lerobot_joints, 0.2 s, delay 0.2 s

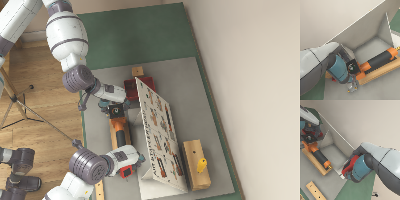R joints 134 50 -70 109 86 -79 29, 732 -127 271, 0 1 -100, 84 54 1, 35, tips 23 28 153, 30 84 155, 6 84 154. L joints -11 133 61 127 76 -75 92, 671 148 178, 2 0 -100, -98 -21 -2, 35, tips 21 -20 153, 21 -95 154, 9 -56 78. Torso joints 272. Base. Camera 816 -545 1465, -1 50 -87, 100 4 2
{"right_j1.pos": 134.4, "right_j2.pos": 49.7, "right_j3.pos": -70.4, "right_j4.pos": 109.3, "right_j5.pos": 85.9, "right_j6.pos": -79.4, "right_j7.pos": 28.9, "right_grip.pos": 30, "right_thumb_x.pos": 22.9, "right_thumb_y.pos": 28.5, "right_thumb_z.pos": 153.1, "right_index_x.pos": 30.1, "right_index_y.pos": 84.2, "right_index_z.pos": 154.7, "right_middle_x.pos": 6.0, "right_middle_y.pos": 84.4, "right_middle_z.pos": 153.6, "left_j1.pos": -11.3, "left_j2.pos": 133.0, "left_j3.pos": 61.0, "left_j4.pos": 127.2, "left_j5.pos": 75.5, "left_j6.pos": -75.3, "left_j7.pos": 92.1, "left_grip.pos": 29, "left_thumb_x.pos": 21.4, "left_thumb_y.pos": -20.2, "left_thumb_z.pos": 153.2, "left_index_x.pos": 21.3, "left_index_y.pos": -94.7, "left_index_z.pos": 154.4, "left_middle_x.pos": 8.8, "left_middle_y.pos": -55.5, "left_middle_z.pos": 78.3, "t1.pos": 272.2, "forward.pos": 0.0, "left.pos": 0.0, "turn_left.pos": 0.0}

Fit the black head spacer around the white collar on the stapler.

{"right_j1.pos": 134.5, "right_j2.pos": 49.7, "right_j3.pos": -70.4, "right_j4.pos": 109.3, "right_j5.pos": 85.9, "right_j6.pos": -79.4, "right_j7.pos": 28.9, "right_grip.pos": 17, "right_thumb_x.pos": 27.0, "right_thumb_y.pos": 66.5, "right_thumb_z.pos": 141.0, "right_index_x.pos": 29.5, "right_index_y.pos": 60.2, "right_index_z.pos": 146.7, "right_middle_x.pos": 6.5, "right_middle_y.pos": 70.9, "right_middle_z.pos": 148.1, "left_j1.pos": -12.4, "left_j2.pos": 132.6, "left_j3.pos": 60.0, "left_j4.pos": 127.8, "left_j5.pos": 73.6, "left_j6.pos": -74.1, "left_j7.pos": 93.4, "left_grip.pos": 16, "left_thumb_x.pos": 21.9, "left_thumb_y.pos": -29.5, "left_thumb_z.pos": 152.1, "left_index_x.pos": 22.4, "left_index_y.pos": -85.6, "left_index_z.pos": 153.4, "left_middle_x.pos": 8.8, "left_middle_y.pos": -55.6, "left_middle_z.pos": 78.2, "t1.pos": 272.2, "forward.pos": 0.1, "left.pos": 0.1, "turn_left.pos": 0.0}
